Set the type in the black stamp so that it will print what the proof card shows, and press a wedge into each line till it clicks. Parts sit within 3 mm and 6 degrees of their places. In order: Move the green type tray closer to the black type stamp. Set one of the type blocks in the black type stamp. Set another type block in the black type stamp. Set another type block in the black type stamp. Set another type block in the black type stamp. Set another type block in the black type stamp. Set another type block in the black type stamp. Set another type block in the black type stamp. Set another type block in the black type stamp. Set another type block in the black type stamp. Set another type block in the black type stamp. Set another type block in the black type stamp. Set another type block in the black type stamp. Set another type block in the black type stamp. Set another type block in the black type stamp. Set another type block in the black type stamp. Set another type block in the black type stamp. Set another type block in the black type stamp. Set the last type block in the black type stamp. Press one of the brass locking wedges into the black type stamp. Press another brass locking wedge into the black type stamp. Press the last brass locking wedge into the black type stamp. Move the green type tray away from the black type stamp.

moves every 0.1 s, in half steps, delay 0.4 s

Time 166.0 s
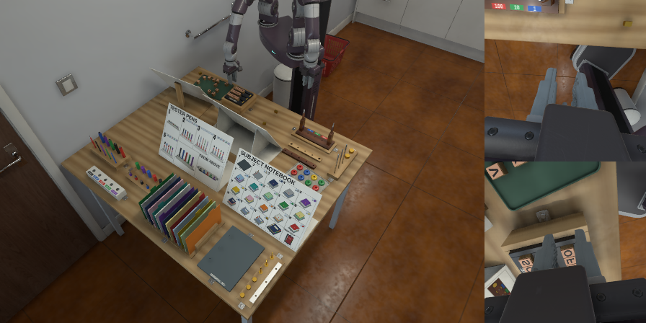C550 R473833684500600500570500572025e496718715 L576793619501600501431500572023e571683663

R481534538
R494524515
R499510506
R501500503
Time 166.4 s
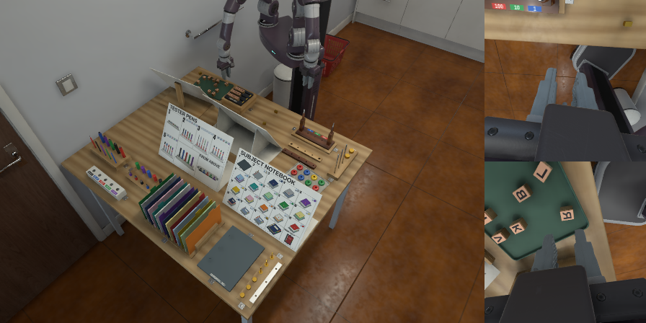C550 R464840703501600500575500566025e487719723 L576794619501600501431500572023e571683663

hold
hold
R501510503
R502524501500502500500
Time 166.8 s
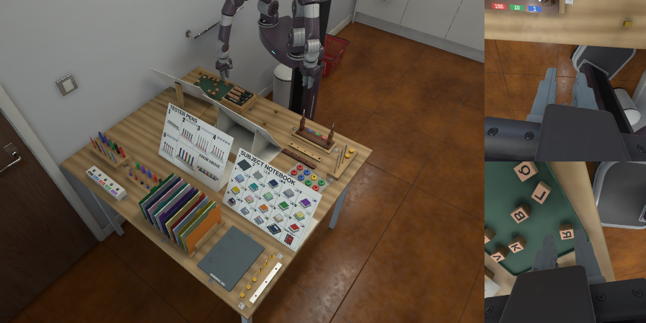C550 R462844706500600500576500565025e483723725 L576794618501600501431500572023e571683663

R504532502
R502532501
R501528503
R501522503
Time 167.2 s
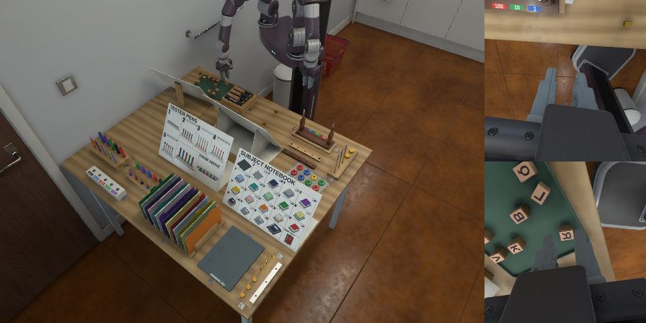C550 R462845706500600500576500565025e483723724 L576793619501600501431500572023e571683663

R501512503
R501504503499500502488
hold
hold
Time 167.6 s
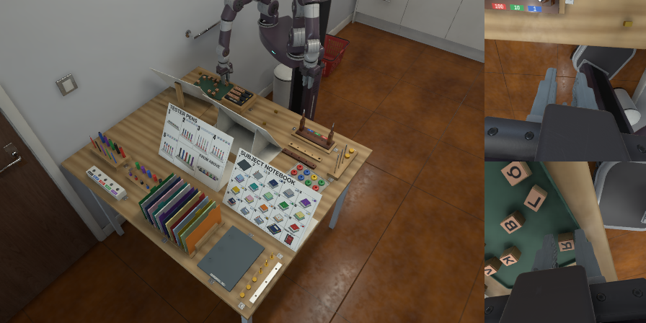C550 R463852706500600501576499565025e482729723 L576794619501600501431500572023e571683663

hold
R501498503498500499493
R501490503498500499504
R501476503500500500500
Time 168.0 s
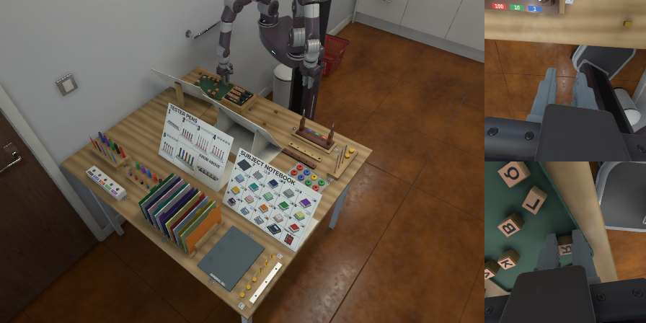C550 R463853706500600500576500565019e481731722 L576794619501600501431500572023e571683663

R501460503
R502448501
R506440496500488500500
R511438490500472500500
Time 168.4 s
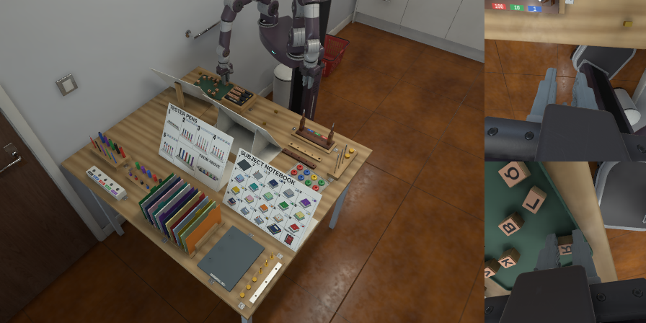C550 R463853706500600500576500565019e481730723 L576794619501600501431500572023e571683663

R519448478499442502500
R529464465498412504500
R535474456498394504500
R535476454498392504500
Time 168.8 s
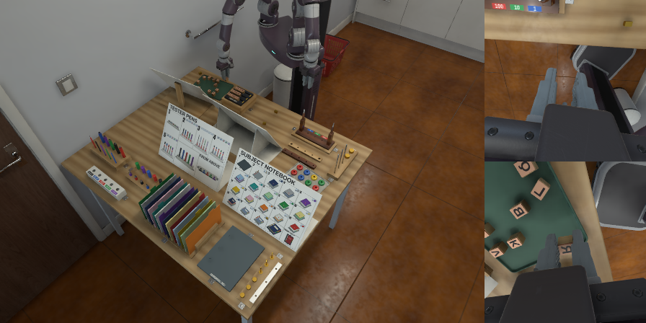C550 R463843706499600500574500567019e484722725 L576794619501600501431500572023e571683663

R535478454498392504500
R535478454498392505500
R535482454499390506500
R537486455501390507500
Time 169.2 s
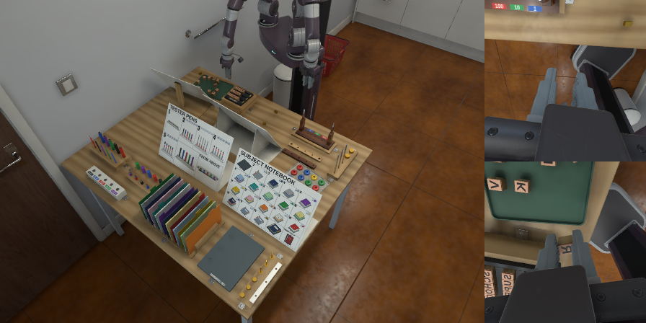C550 R469834697497600498517502598019e491715723 L576794619501600501431500572023e571683663

R538492453500390509500
R538496453500392509500
R538498453502392510500
R538498453502392510500
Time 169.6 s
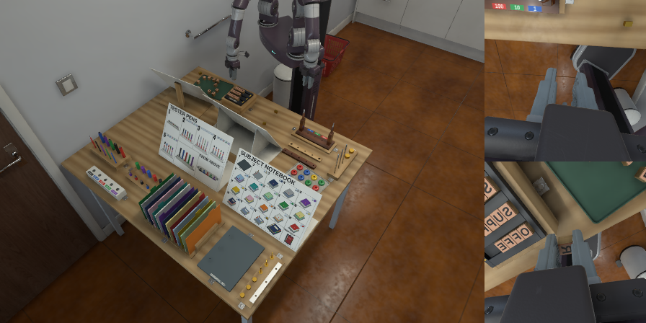C550 R475830689496600495451502587019e498713720 L576794619501600501431500572023e571683663

R539498452501390512500
R538500453501392512500
R536500453503394512500
R535502456503400512500
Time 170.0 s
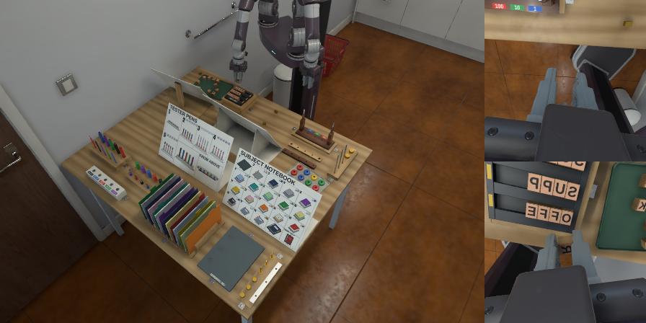C550 R483830679494600493404496527019e504713715 L576794618501600501431500572023e571683663

R525512467502426510500
R515526485502458505500
R506524496499484502500
R502512501500494500500
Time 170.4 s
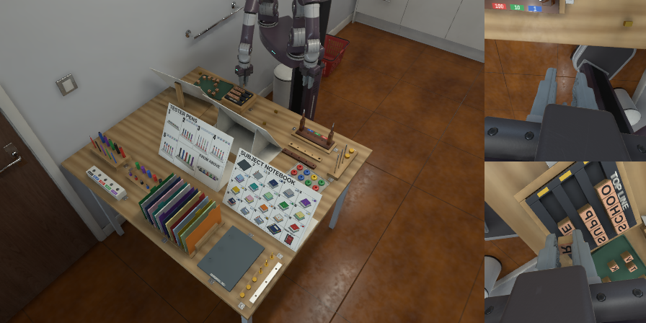C550 R491830668492599491414489451019e509715710 L576794619501600501431500572023e571683663

hold
hold
hold
R502502501
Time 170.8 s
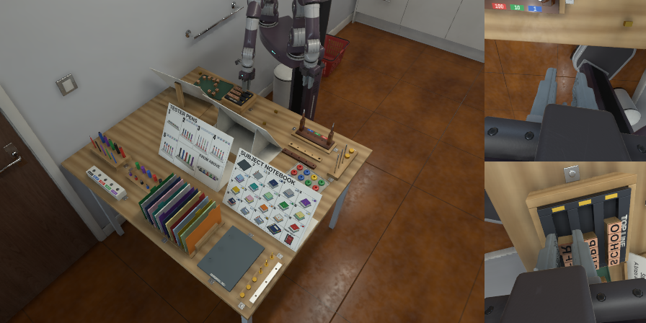C550 R495834663492599489438486423019e512719707 L576794618501600501431500572023e571683663

R502506501
R503510499
R503510499
R502508501497500501500
R501508503
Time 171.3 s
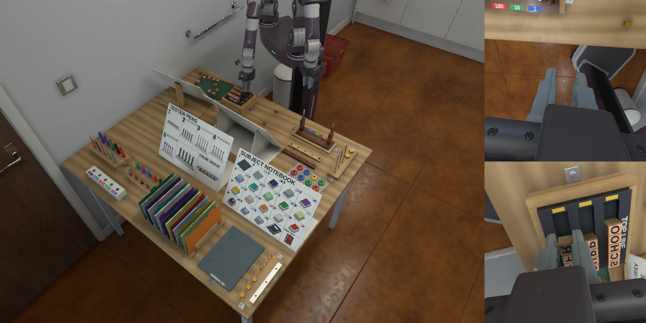C550 R495835663492599490439487422019e512720706 L576794619501600501431500572023e571683663

R503506503
R504502506
R502502505503500497500
R499504502510500493500
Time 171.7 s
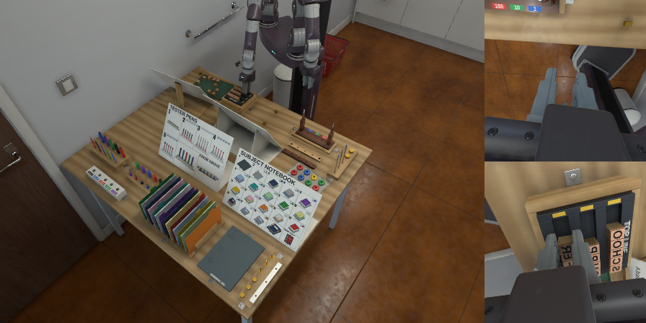C550 R495837663491599489439486422019e512721705 L576794618501600501431500572023e571683663

R499506502514500489500
R500506500514500489500
R500506500511500490500
R497504503
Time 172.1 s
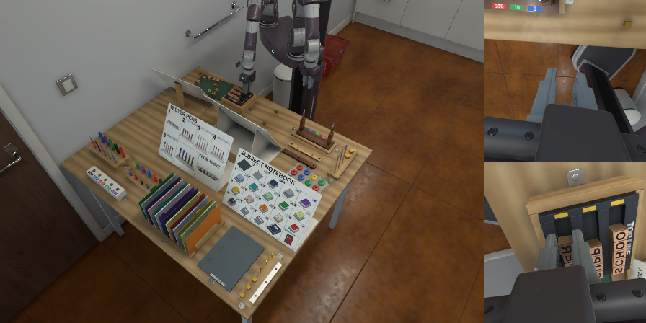C550 R495838663493599490438488422019e512722705 L576794619501600501431500572023e571683663

R495500507
R495500507
hold
hold
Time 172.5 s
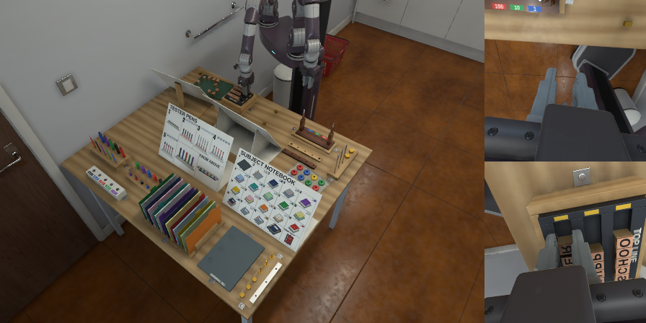C550 R495839663499600500438499422019e509726703 L576794618501600501431500572023e571683663

R501500503500500500510
R501500503500500500506
R500498500
R500480500
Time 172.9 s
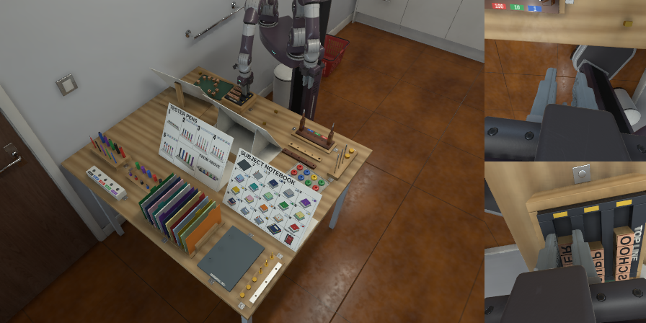C550 R494840663500600500438500422019e508726703 L576793619501600501431500572023e571683663

R501458503
R487454518500522500500
R468464538500552500500
R447482560500584500500
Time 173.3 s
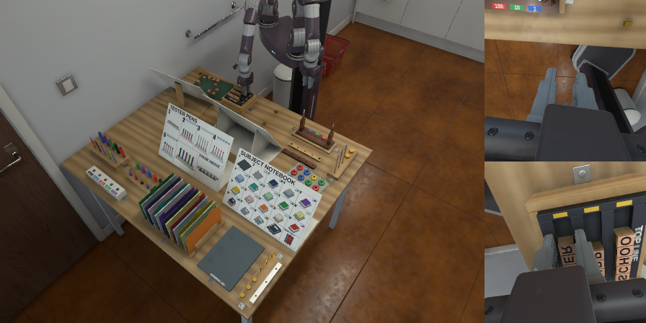C550 R494840663500600500438500422025e508726703 L576794619501600501431500572023e571683663

R433496573500606500500
R427506581501618498500
R425510585501624498500
R426512583502622501500
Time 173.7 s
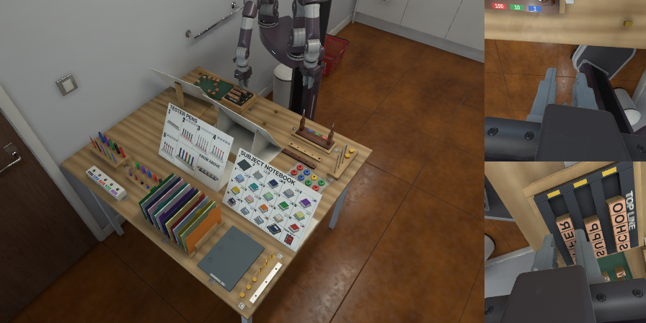C550 R490832668500600499421500439025e507719707 L576794619501600501431500572023e571683663

R426516583502622501500
R426522583502624501500
R426524583500622500500
R426526583500622500500
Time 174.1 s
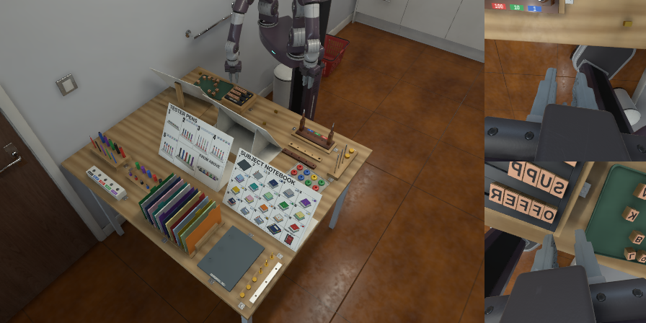C550 R475833684500600499402501519025e498717715 L576794619501600501431500572023e571683663

R430526578502616501500
R446528563502592501500
R466528542502560501500
R484520521502530501500
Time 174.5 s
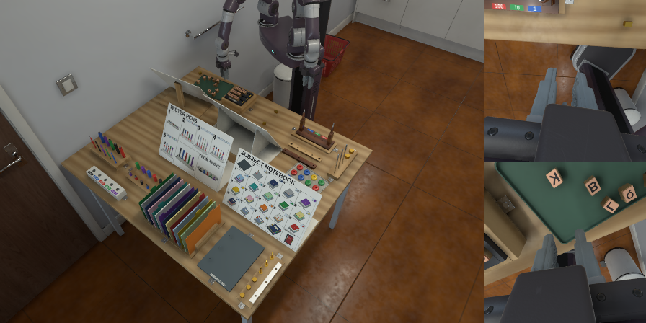C550 R460837701500600499453501588025e486718723 L576794618501600501431500572023e571683663

R494510508499512502500
R499500502499502502500
R501498503
hold
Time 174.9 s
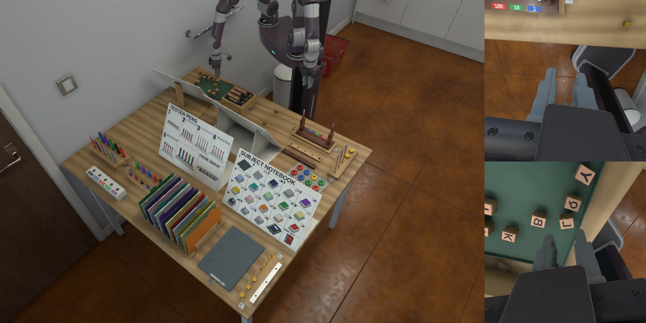C550 R451843712501600500506500600025e477723730 L576793619501600501431500572023e571683663

R499510502
R499526502
R501534503
R501534503
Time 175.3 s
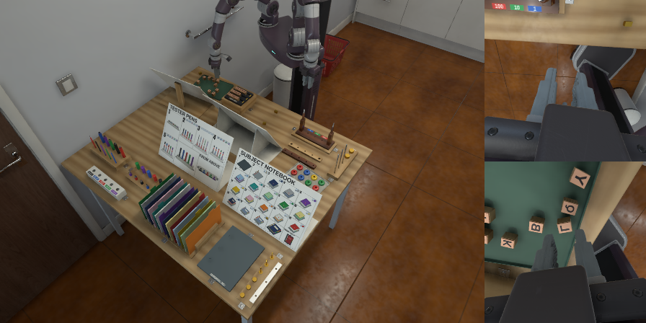C550 R450844713500600500511500599025e477724730 L576794619501600501431500572023e571683663

R501528503
R501522503
R502514501
R502506501499500502488
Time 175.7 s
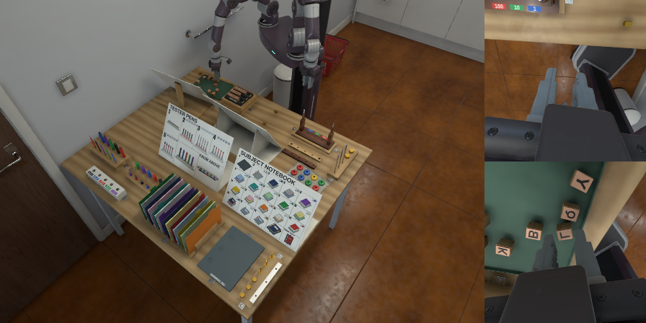C550 R450849713500600500511500599025e475728730 L576794619501600501431500572023e571683663

hold
hold
R501498503
hold
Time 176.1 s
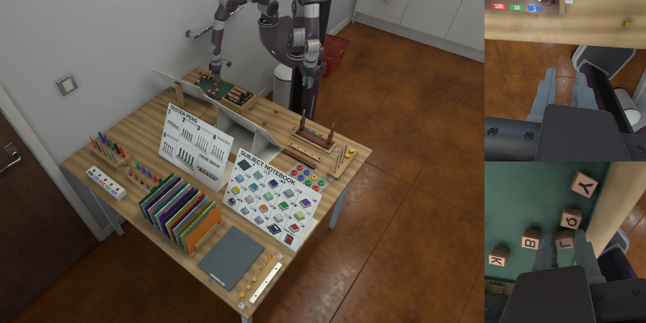C550 R450854713500600500511500599025e474732729 L576793619501600501431500572023e571683663

R501488503500500500493
R501474503500500500504
R502460501
R502448501
R509442491500486500500
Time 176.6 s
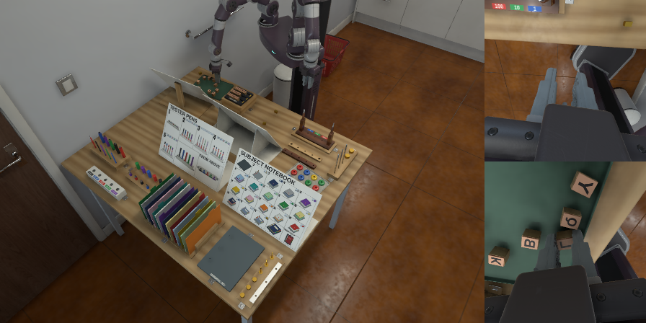C550 R450854713500600500511500599019e474732729 L576794619501600501431500572023e571683663

R519442478500468500500
R533450455499438502500
R549460434497410503500
R556468422496394505500
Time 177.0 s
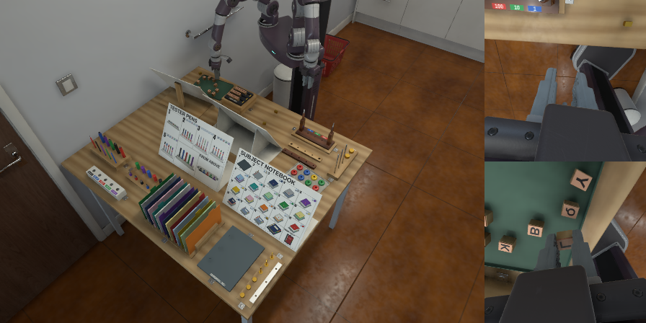C550 R450845712499600500510500599019e476726730 L576794619501600501431500572023e571683663

R561470417498390505500
R561474417499388508500
R561476417499388508500
R559482417499390508500
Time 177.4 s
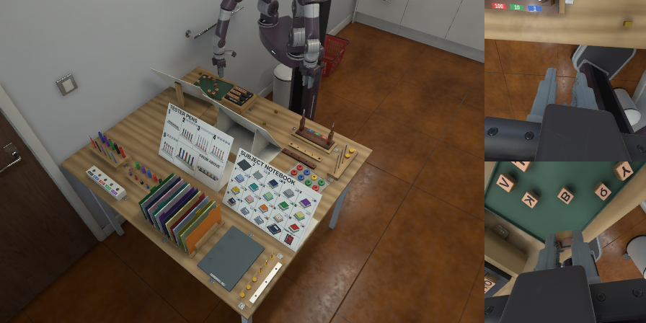C550 R458836702498600498461501592019e484718727 L576794619501600501431500572023e571683663

R561488416500388509500
R561496417500390511500
R561498416500388511500
R561500417501392512500
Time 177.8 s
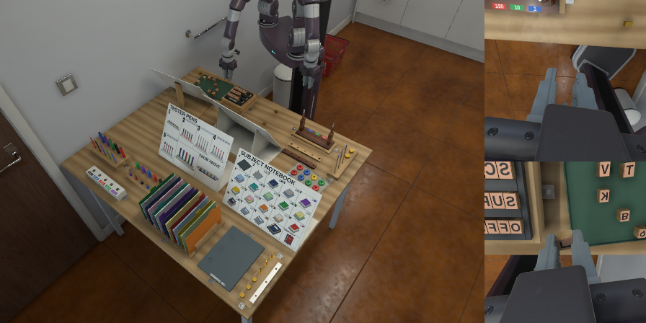C550 R470830684495600495407497536019e494715719 L576794618501600501431500572023e571683663

R557504420503396512500
R543514442500424509500
R523526468499458506500
R507524490498484504500
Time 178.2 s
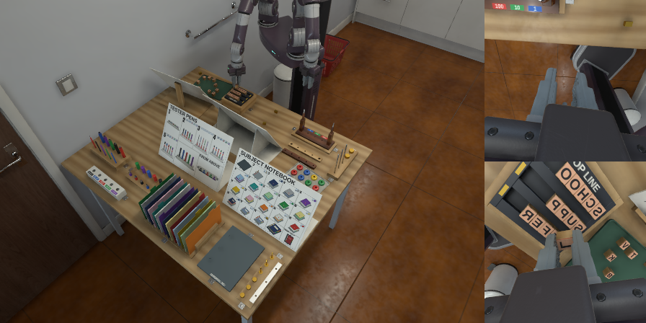C550 R482830667493599491409490459019e503717711 L576794618501600501431500572023e571683663

R503512499497494501500
hold
hold
hold
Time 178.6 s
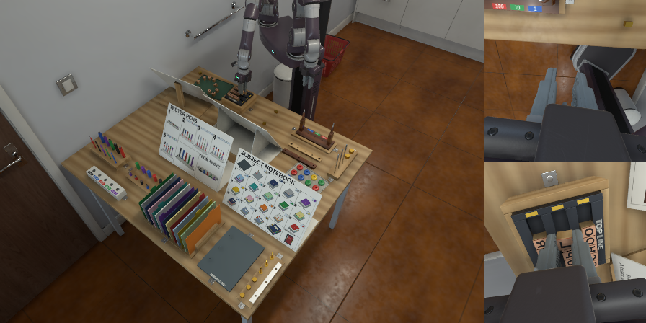C550 R489833656491599490438487423019e509722705 L576794618501600501431500572023e571683663

R499502502
R499508502
R500510504
R501510503
R499510502
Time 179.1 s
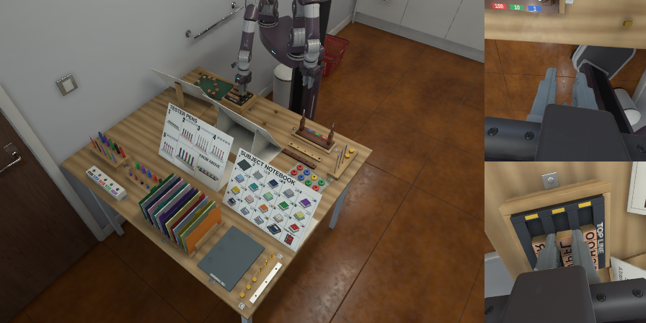C550 R489834656491599488439486422019e509723704 L576794619501600501431500572023e571683663

R499508502500500500500
R502506505
R504502506
R502502505506500496500
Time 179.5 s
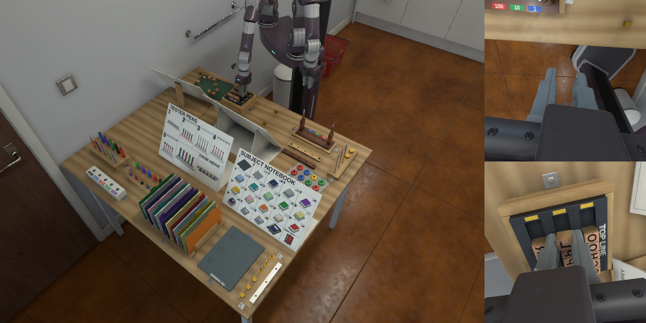C550 R489836656492599489439486422019e509724704 L576794619501600501431500572023e571683663

R501502503510500491500
R502506501514500489500
R500508500514500489500
R499506502510500491500
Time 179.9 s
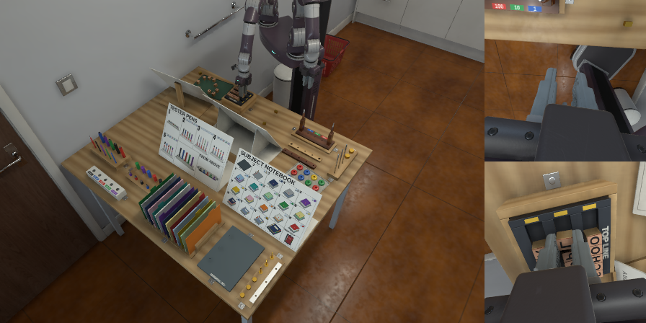C550 R490838657492599489439486422019e509725703 L576794618501600501431500572023e571683663

R496504505
R495500507
hold
hold
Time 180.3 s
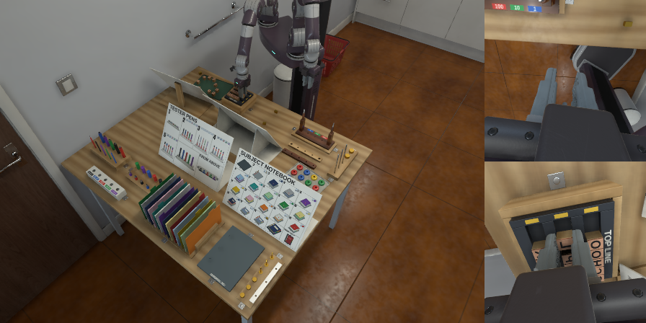C550 R489839656498600498438498421019e506729701 L576794618501600501431500572023e571683663

hold
R500498500500500500510
R499498502500500500506
R501498503
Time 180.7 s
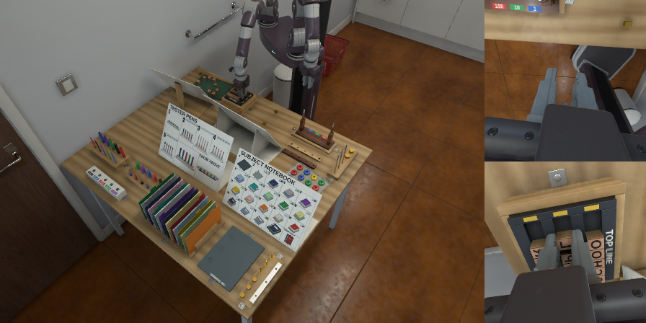C550 R489840657500600500438500422019e505731701 L576793619501600501431500572023e571683663

R501498503
R501488503
R501466503
R491454511500508500500
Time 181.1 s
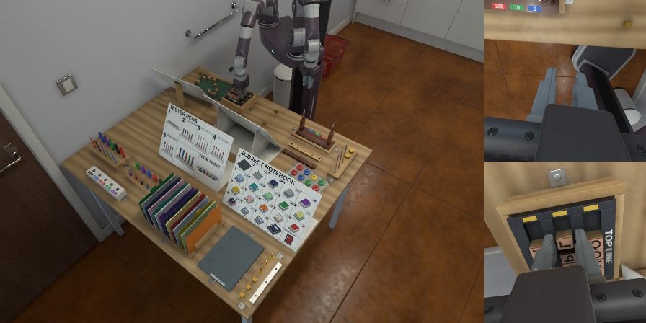C550 R488840657500600500438500421025e505731701 L576794619501600501431500572023e571683663

R470458533500526500500
R448476558500546500500
R428494580500564500500
R414504591500574500500
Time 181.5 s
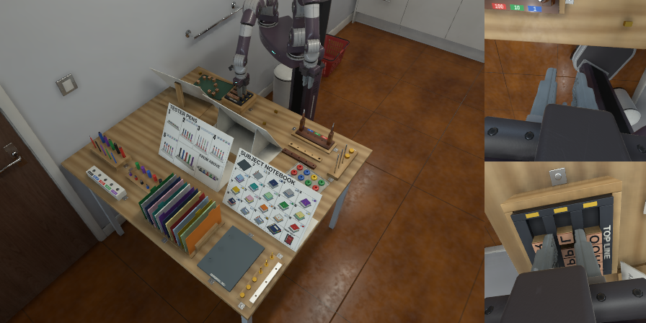C550 R488836657500600500438500422025e506729701 L576794618501600501431500572023e571683663

R410508594501578498500
R411512596503578499500
R413516597502578501500
R412518595502578501500
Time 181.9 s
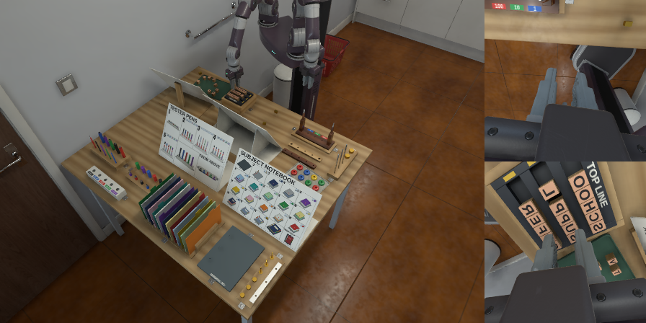C550 R477832669500600499414500449025e500722708 L576794619501600501431500572023e571683663

R412518595502578501500
R411520596502578501500
R411522596501578503500
R411520596501578503500
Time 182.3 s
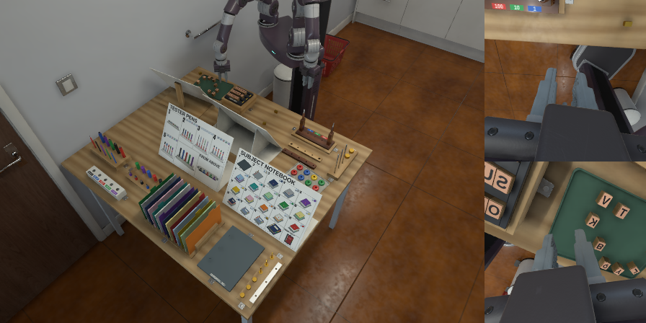C550 R459835689501600499400501502025e488721718 L576794619501600501431500572023e571683663

R415520594502576501500
R428518578500564500500
R452522555499544502500
R473518532501526503500
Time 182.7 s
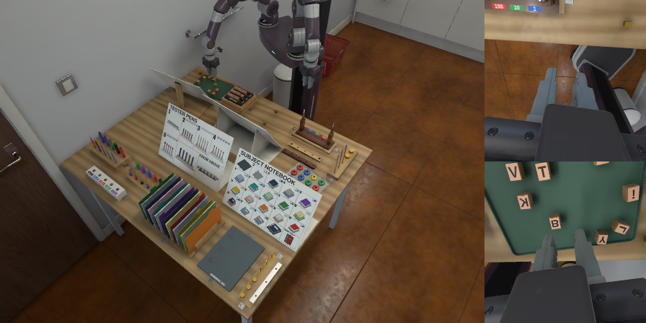C550 R441839708500600500416501555025e476724729 L576794619501600501431500572023e571683663

R490508513
hold
hold
hold
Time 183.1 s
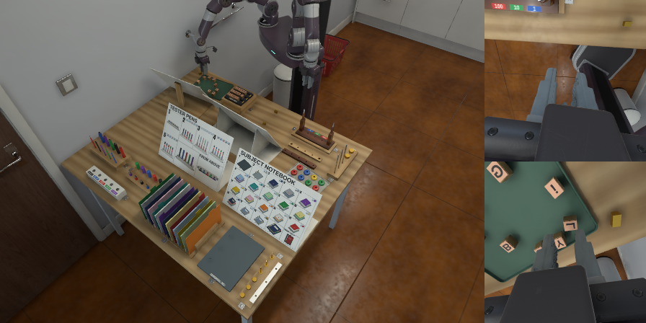C550 R428843721501600499443501582025e467730739 L576793619501600501431500572023e571683663

R502514501
R501530503
R501536503
R499532502
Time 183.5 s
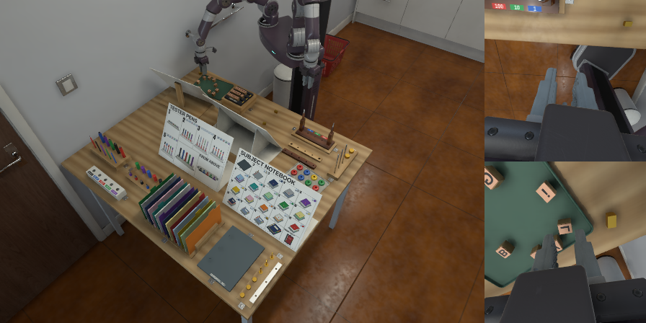C550 R427844722500600500446500584025e466731739 L576794619501600501431500572023e571683663

R502526501
R502518501
R502510501
R501502503500498500488
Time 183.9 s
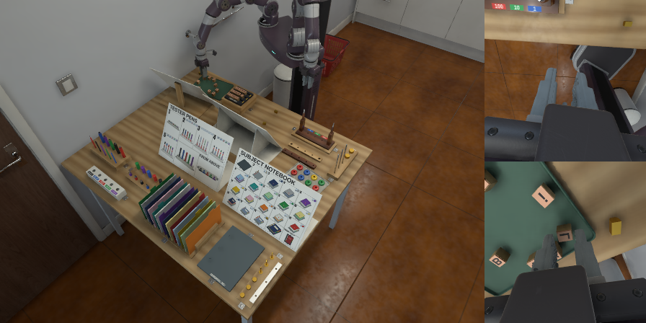C550 R427850723500600500446500584025e465735739 L576793619501600501431500572023e571683663

hold
hold
hold
R502496501499500502493
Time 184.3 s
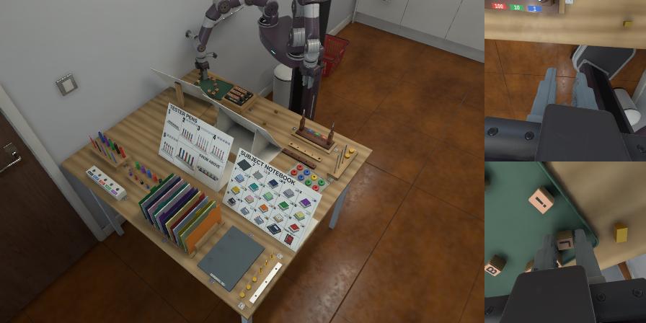C550 R427854722500600500446500584025e464739738 L576793619501600501431500572023e571683663

R502484501499500502504
R502470501
R502456501
R503448499501502498500
R516446483500510500500
